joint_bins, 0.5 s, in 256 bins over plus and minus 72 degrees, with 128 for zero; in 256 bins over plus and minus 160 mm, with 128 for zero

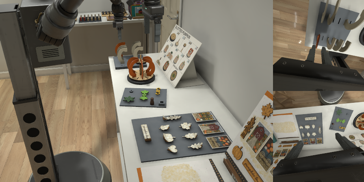R joints 150 40 -134 109 -78 40 146, 453 -358 443, 0 0 -100, 0 100 0, 110. L joints 110 54 -129 91 -67 11 -64, 514 484 171, 0 0 -100, -16 -99 0, 20. Torso joints 789. Base. Camera 81 -1386 783, 25 84 -48, 96 -29 -2

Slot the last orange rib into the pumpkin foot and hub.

128 128 128 128 128 128 128 255 125 128 128 126 130 128 127 47 128 128 128 128
